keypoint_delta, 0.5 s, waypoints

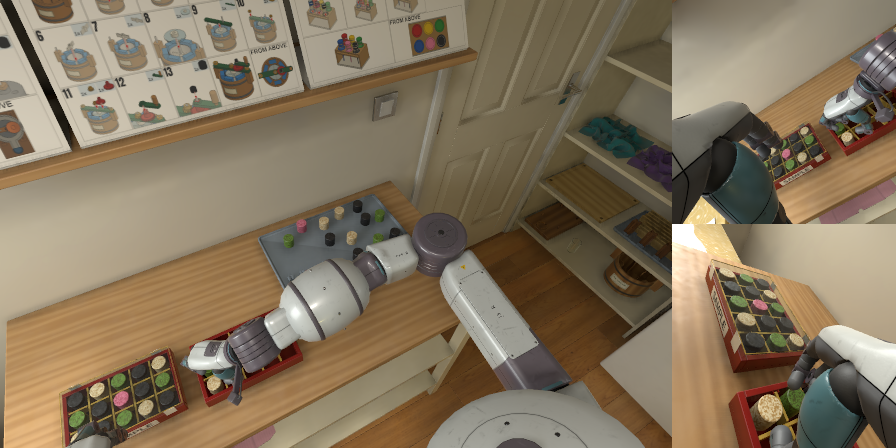R -278 961 351, -4 100 1, -96 -5 29, 29, tips 24 24 133, 25 92 135, 8 55 89. L -308 693 91, 1 100 1, 48 0 -88, 119, tips 21 14 152, 30 -130 154, 6 -130 154. Base. Camera 1024, 1 75 66, 100 -1 0

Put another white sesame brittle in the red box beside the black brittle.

R613489656495500500504500498t500500500i500501500m500500504 L501500500499499501499499501 B500500500
